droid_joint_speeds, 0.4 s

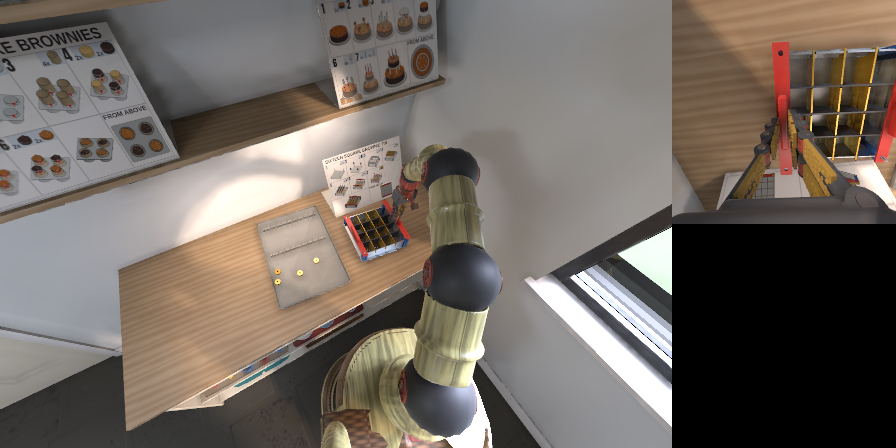R joints 14 45 30 63 1 41 -31, 710 -166 926, 1 1 -100, -28 96 0, 13. Torso joints 386. Base. Camera 53 182 1866, 56 -5 -83, -9 -100 0

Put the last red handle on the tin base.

[0.00, 0.03, 0.00, -0.02, 0.00, -0.02, 0.00, 0.95, 0.000, 0.000, 0.000, 0.000]
